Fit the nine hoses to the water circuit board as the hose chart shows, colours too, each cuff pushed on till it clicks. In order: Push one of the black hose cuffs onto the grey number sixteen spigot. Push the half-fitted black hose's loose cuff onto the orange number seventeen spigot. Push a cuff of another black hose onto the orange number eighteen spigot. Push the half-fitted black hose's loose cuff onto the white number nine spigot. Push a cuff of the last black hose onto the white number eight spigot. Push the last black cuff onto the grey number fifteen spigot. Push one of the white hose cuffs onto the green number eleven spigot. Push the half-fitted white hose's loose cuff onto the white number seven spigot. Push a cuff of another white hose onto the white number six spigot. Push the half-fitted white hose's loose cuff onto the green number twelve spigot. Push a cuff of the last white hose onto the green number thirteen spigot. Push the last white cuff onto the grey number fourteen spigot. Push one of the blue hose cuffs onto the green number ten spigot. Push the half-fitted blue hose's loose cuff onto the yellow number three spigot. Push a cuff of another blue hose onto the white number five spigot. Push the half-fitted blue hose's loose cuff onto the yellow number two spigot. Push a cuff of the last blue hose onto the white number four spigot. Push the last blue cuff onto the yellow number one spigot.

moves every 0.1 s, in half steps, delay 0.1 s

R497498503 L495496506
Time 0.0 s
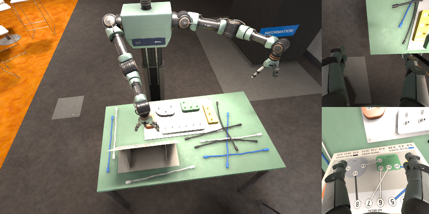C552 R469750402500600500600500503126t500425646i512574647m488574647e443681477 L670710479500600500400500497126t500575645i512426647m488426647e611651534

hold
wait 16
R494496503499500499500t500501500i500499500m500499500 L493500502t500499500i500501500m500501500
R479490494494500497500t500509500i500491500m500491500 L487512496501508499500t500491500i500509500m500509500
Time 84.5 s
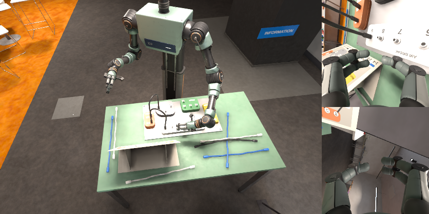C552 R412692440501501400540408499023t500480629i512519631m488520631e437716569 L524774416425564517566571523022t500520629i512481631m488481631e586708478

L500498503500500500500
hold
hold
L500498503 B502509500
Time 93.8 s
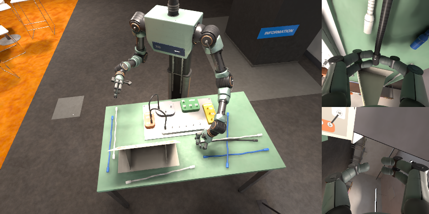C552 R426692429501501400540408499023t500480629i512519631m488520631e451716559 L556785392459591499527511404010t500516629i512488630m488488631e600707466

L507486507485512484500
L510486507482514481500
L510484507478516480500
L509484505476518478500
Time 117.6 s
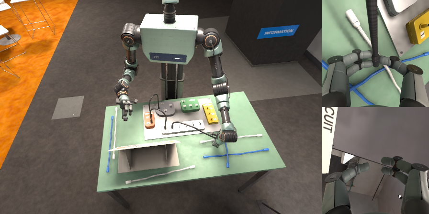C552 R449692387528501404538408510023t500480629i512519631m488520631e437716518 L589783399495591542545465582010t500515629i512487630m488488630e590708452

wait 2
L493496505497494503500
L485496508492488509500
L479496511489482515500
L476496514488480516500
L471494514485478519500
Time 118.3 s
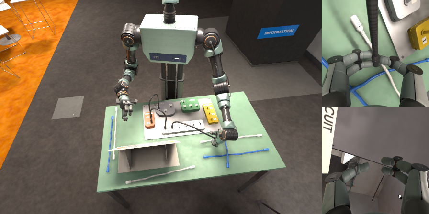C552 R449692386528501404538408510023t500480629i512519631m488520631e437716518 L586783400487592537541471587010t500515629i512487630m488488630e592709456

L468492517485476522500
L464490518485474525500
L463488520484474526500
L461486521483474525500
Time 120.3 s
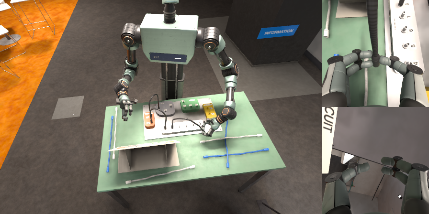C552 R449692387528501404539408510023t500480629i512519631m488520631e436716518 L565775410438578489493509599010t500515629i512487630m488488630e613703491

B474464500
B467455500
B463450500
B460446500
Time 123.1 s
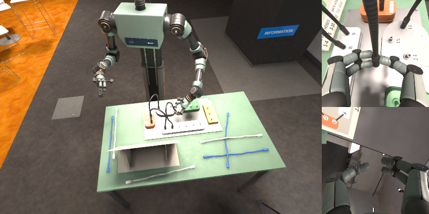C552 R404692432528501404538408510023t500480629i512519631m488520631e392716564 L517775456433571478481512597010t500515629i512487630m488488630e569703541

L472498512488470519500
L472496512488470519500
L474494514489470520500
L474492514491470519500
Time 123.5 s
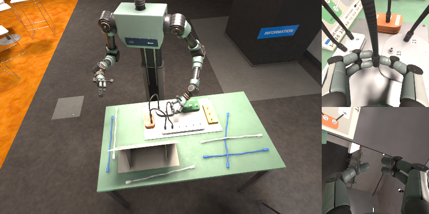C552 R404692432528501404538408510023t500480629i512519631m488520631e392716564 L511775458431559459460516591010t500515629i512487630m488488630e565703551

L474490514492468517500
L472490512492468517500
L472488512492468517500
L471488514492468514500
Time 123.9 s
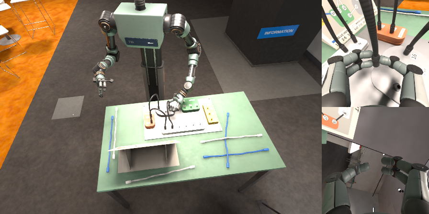C552 R404692432528501404538408510023t500480629i512519631m488520631e392716564 L506773460435548441440514579010t500515629i512487630m488488630e558703560

L472488512495470512500
L475488509496474510500
L480490506498480509500
L485492505499486507500
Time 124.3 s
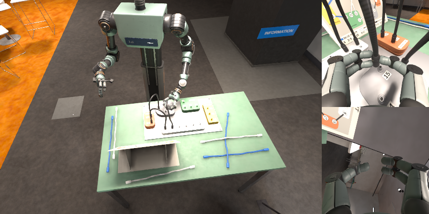C552 R404692433528501404538408510023t500480629i512519631m488520631e392716564 L501771462445540427423511563010t500515629i512487630m488488630e546704569

L492494503499492504500
hold
hold
hold
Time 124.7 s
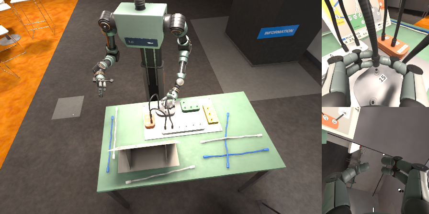C552 R404692433528501404538408510023t500480629i512519631m488520631e392716564 L499770462449537423419508558010t500515629i512487630m488488630e542703572

L499512501
L499524501
L499528501501500501500
L500524500
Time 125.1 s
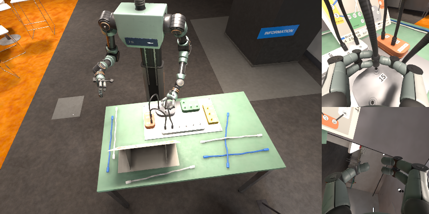C552 R404692433528501404538408510023t500480629i512519631m488520631e392716564 L499772462449537423419509558010t500515629i512487630m488488630e541704571

L500520500
L500516500
L500514503
L500514503501500499500
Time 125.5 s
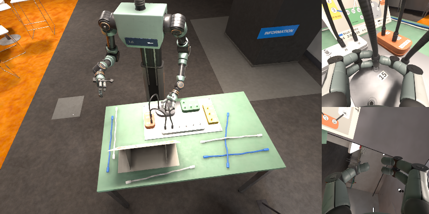C552 R404692432528501404538408510023t500480629i512519631m488520631e392716564 L499777462448537423419508558010t500515629i512487630m488488630e540706569

L500514500
L500514500
L501518501
L500522503
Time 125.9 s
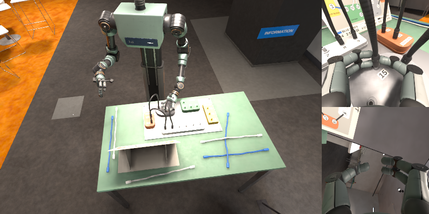C552 R404692433528501404538408510023t500480629i512519631m488520631e392716564 L499779462449538423419508558010t500515629i512487630m488488630e539707568

L500524503
L500526503
L500522503
hold
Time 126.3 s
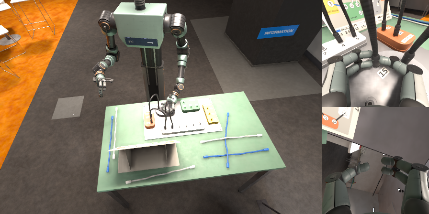C552 R404692433528501404538408510023t500480629i512519631m488520631e392716564 L499782462448537423419508558010t500515628i512487630m488488630e538708566

L502510504
L503502503
L503498503
L500494503
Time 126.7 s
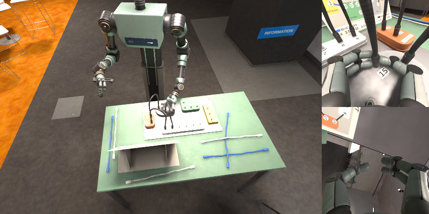C552 R404692433528501404538408510023t500480629i512519631m488520631e392716564 L499782462448538423419508558010t500515628i512487630m488488630e538708566

hold
hold
hold
Lt500485491i500513494m500513493
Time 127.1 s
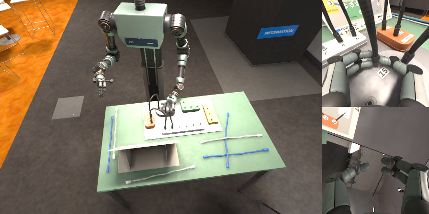C552 R404692432528501404538408510023t500480629i512519631m488520631e392716564 L499782462449538423419508558010t500515628i512487630m488488630e538708567

hold
Lt500490494i500509496m500508495
Lt500499499i500500499m500500498
Lt500505501i500494500m500493500
Lt500506501i500493500m500492500
Lt500506501i500494500m500493500
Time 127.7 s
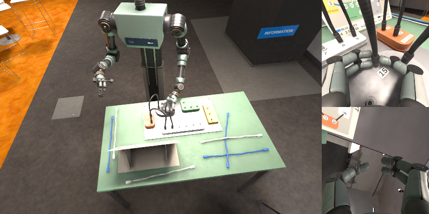C552 R404692432528501404538408510023t500480629i512519631m488520631e392716564 L499781462449538423419508558013t500516629i512485630m488486630e538707567

Lt500503500i500497500m500497500
Lt500501500
L501500501
hold
L503498503
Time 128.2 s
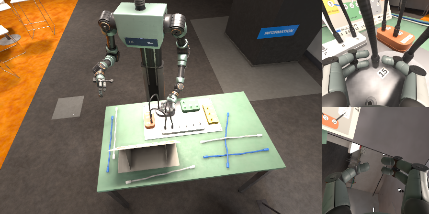C552 R404692432528501404538408510023t500480629i512519631m488520631e392716564 L499781462449538423419508558024t500521629i512480630m488480630e538707567

L506496511
L514490521
L521484536
L527474541
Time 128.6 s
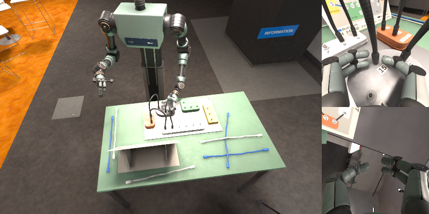C552 R404692432528501404538408510023t500480629i512519631m488520631e392716564 L501780465449538423419508558024t500521630i512480630m488480630e540706569

L524450541499506499500
L515422533499514499500
L502408521497520500500
L491402510499520501500
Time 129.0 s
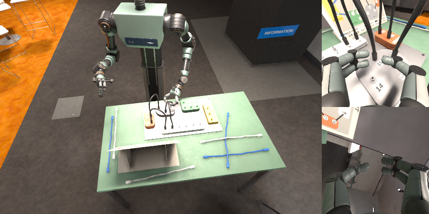C552 R404692433528501404538408510023t500480629i512519631m488520631e392716564 L505768473444539427423509563024t500521630i512480630m488480630e549698576

L479402499497522503500
L472402495499524504500
L467404489502526507500
L465408482505528507500
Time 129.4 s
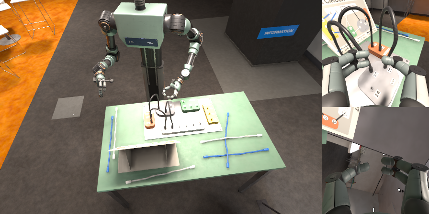C552 R404692433528501404538408510023t500480629i512519631m488520631e392716564 L500749473432537436434508575024t500521630i512480630m488480630e564689575

L468412467507530504500
L474420451510530501500
L491440440510524495500
L503454435509516490500
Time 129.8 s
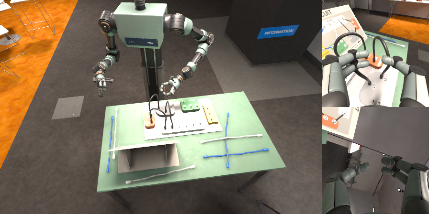C552 R404692433528501404538408510023t500480629i512519631m488520631e392716564 L494732466420539454451502587024t500521630i512480630m488480630e580685559

L511470444507508490500
L511480461504502493500
L508490483503500497500
hold
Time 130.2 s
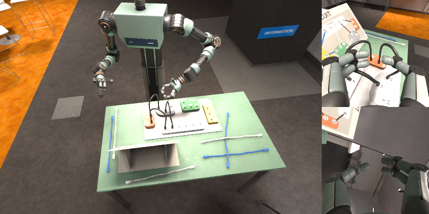C552 R404692432528501404538408510023t500480629i512519631m488520631e392716564 L496727455421546461456501590024t500521630i512480630m488480630e588682542

L500498500
hold
hold
hold
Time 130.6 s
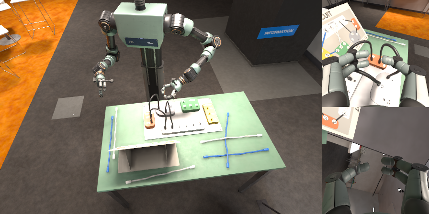C552 R404692432528501404538408510023t500480629i512519631m488520631e392716564 L497726455421546461456501590024t500521630i512480630m488480630e589682541

B502506496
L499498504 B505517489
B509531481
L510502498500500500500 B512542475
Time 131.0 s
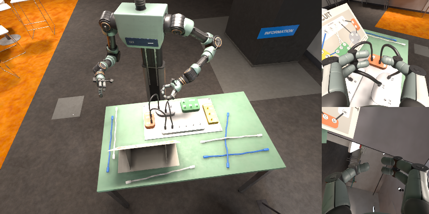C552 R404692433527501404538408510023t500480629i512519631m488520631e395716563 L497726454420546462458501591024t500521630i512480630m488480630e591682538

L513502495 B515553469
B518560464
B520564461
B520565459
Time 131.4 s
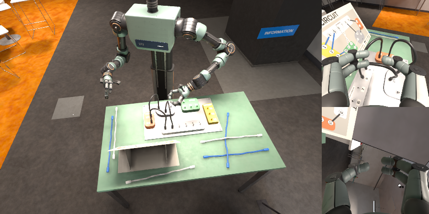C552 R415692428518501402539408506023t500480629i512519631m488520631e414716560 L509726440417546469466501594024t500521630i512480630m488480630e608681518

B519564460
B518559463
B517554467
B514545472
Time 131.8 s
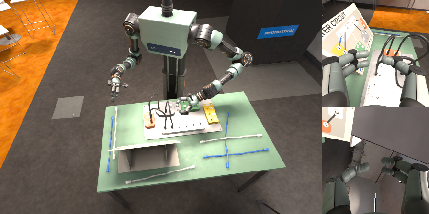C552 R425692421507501400540408502023t500480629i512519631m488520631e439716553 L520726423414546479477501597024t500521630i512480630m488480630e627681490

B510534479
B506523486
hold
hold
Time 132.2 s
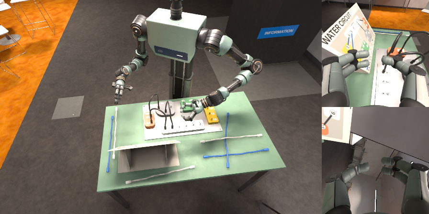C552 R430692417501501400540408499023t500480629i512519631m488520631e452716548 L525727414413546484482501598024t500521630i512480630m488480630e636682472

hold
hold
hold
hold
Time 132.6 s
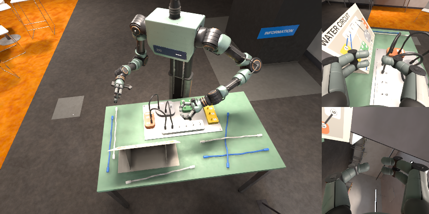C552 R428692419501501400540408500023t500480629i512519631m488520631e453716548 L523726416413547483482501598024t500521630i512480630m488480630e636681472

hold
hold
hold
hold
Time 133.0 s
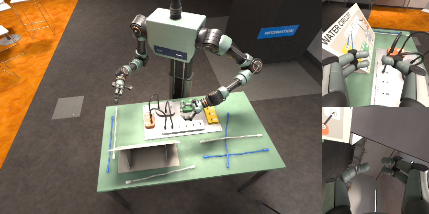C552 R429692418501501400540408499023t500480629i512519631m488520631e453716548 L524726415413546483482501598024t500521630i512480630m488480630e636681472

hold
R501502501 L501502501
R501512501e500512500 L501512501e500512500
R500526503e500528500 L500526503e501528499
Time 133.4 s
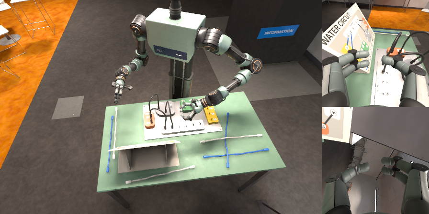C552 R429692418501501400540408500023t500480629i512519631m488520631e453716548 L524727415413546483482501598024t500521630i512480630m488480630e636682472

R499538504e497542500 L499538501e500542500
R499548501e501544501 L499548501e493554507
R499552501e504544501 L499552501e491558513
R500550503e504544501 L500548503e495552509
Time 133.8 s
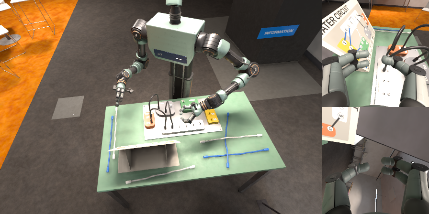C552 R429701418501501400540408499023t500480629i512519631m488520631e453723548 L524736415413546483482501598024t500521630i512480630m488480630e636690473

R500542503e501542501 L500542503e499544501
R500540503e500542500 L500540503e500542500
R500540503e500544500 L500542503e500544500
R500540503e500544500 L499540501e503540497
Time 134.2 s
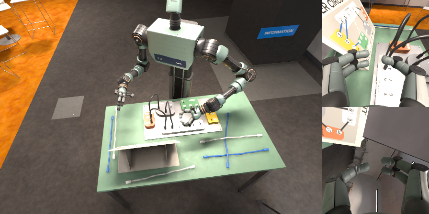C552 R429711418501501400540408500023t500480629i512519631m488520631e454732548 L524745415413546483482501598024t500521630i512480630m488480630e635700474

R499542501e499546499 L500542503e501542499
R499542501e499544499 L500540503e501542499
R500540503e500542500 L500540503e501542499
R500540503e500542500 L499540501e501542499
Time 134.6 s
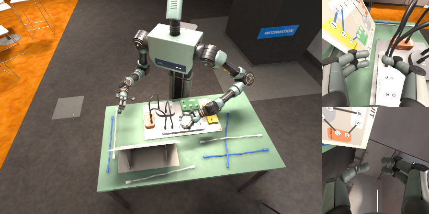C552 R429720418501501400540408500023t500480629i512519631m488520631e454741548 L524754415413546483482501598024t500521630i512480630m488480630e635709474

R500536503e499544499 L499536501e505536491
R500524503e496538496 L499524501e511520485
hold
L500500503
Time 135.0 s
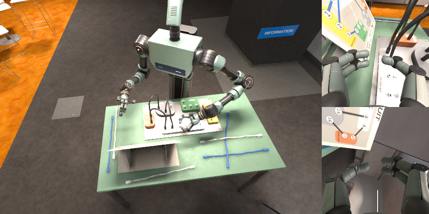C552 R429726418501501400540408499023t500480629i512519631m488520631e453750548 L524761415413546483482501598024t500521630i512480630m488480630e636716472

hold
hold
hold
L506510481503500494500t500502500i500498500m500498500
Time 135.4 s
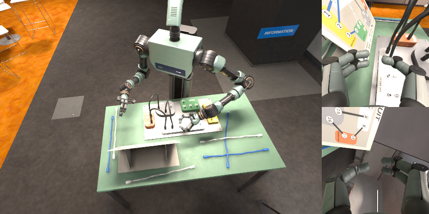C552 R429726418501501400540408500023t500480629i512519631m488520631e453751548 L524760415413546483482501598024t500521630i512480630m488480630e636715472

L513522460505498486500
L518532443508496480500t500501500
L523536434509496476500
L528536425510494471500
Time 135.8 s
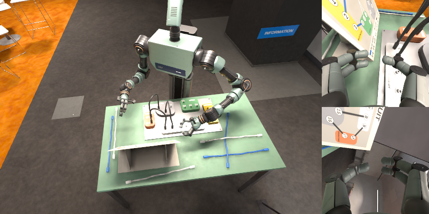C552 R429726418501501400540408499023t500480629i512519631m488520631e453751548 L527766406418555484480499598027t500523629i512478630m488478630e633720470

L532536421511492467500
L534534422513490466500
L532532424513490466500
L532528427511488464500
